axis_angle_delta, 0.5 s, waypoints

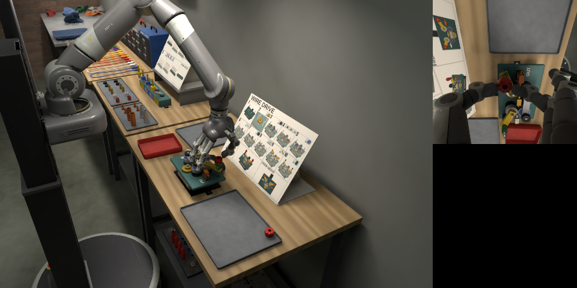R 506 -286 149, 0 0 -100, -100 4 0, 24, tips 0 -25 159, 30 95 176, 0 22 161, -30 94 176. Base. Camera -6 -1231 863, 40 75 -52, 89 -47 1

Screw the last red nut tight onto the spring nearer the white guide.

position: 0.2 -2.5 0.8; rotation: -0.01 0.00 1.00 13.2; gripper: 3.7; thumb: 0.0 -0.6 -0.1; index: 0.0 2.3 -1.4; middle: 0.0 0.7 -0.1; ring: 0.0 2.4 -1.4
base: 0.0 0.0 0.0
